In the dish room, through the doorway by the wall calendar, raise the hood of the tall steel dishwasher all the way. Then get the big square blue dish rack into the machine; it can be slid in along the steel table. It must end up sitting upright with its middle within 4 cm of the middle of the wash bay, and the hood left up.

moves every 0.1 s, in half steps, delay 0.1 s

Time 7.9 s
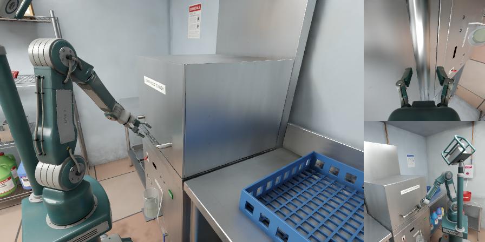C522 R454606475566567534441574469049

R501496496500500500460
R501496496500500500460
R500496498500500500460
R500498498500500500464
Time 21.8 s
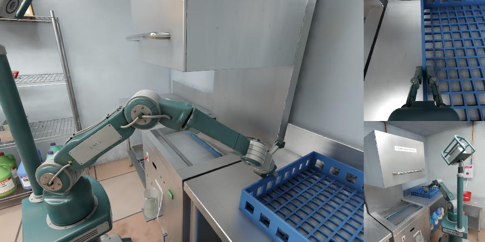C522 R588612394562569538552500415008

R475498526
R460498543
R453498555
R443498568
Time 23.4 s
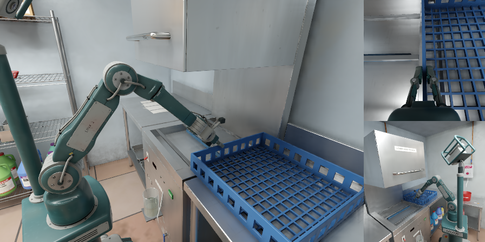C522 R545612457564568536548501412008

R444498598
R444498598
R444496598
R446496598
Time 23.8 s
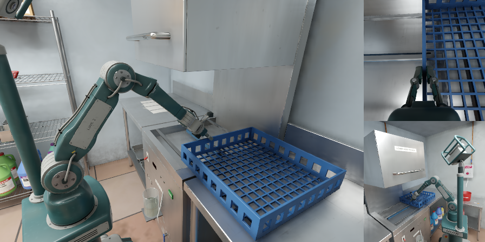C522 R536612474564568535548500412008

R446496598
R447498596
R445496596500494500500
R445496596
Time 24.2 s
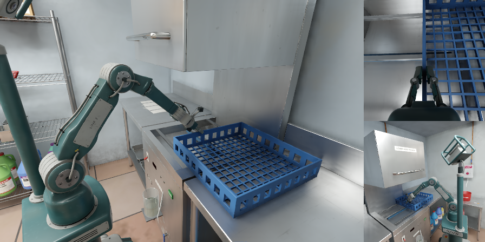C522 R526612493564568535547500412008

R445496596
R447496594
R445496596
R445496596
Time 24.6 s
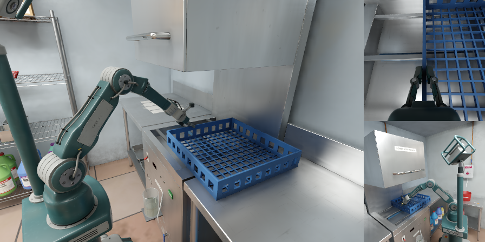C522 R516612513564568534547500412008

R445496596
R445496596
R447496596
R447496596
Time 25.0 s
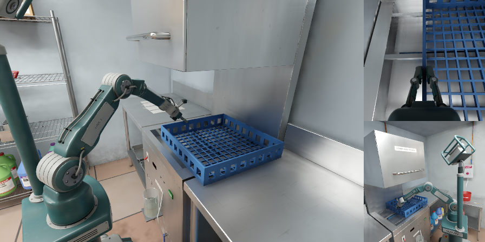C522 R505612532564569534547500412008

R449496593
R450496589500494500500
R454496582
R462496568
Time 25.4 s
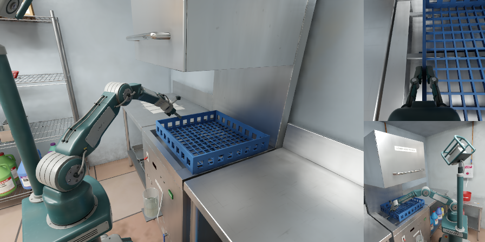C522 R496612550564569534547500412008

R467496556
R475496542
R480496531
R489496517
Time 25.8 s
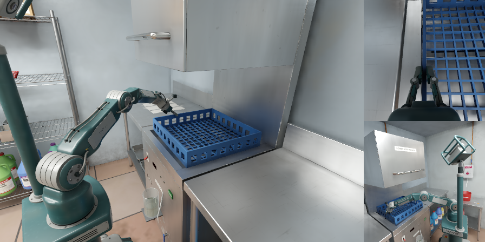C522 R491612559564569534548500412008

hold
R498496502
hold
hold
